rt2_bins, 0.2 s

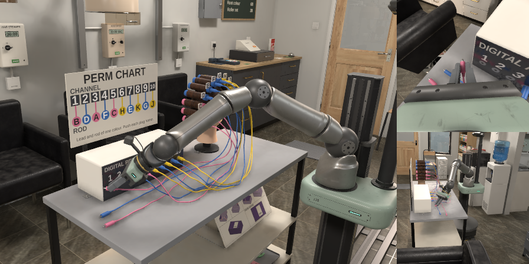R 698 -492 879, 47 -60 -64, -79 -62 0, 12. Base. Camera 1343 374 1429, -74 -59 -32, -64 77 4

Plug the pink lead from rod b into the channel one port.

0 121 142 132 128 127 99 255 128 128 128
